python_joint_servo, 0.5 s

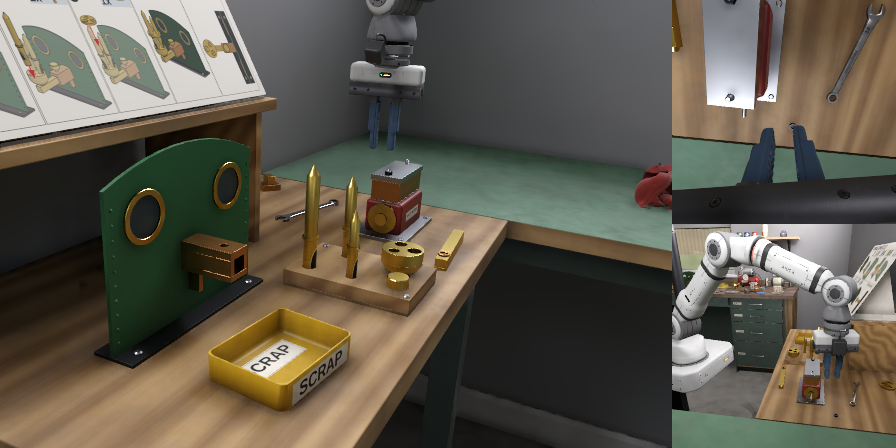R joints 12 40 70 0 69 57, 693 -137 936, 0 0 -100, 93 36 0, 17. Torso joints 406. Camera 205 720 1132, 52 -79 -33, -82 -57 6
arm.servo_j([0.211, 0.706, 1.230, -0.004, 1.207, 0.998])
arm.gripper.move(0.017)
torso.move(0.406)

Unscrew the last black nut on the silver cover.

arm.servo_j([0.136, 0.548, 1.405, 0.000, 1.189, 2.145])
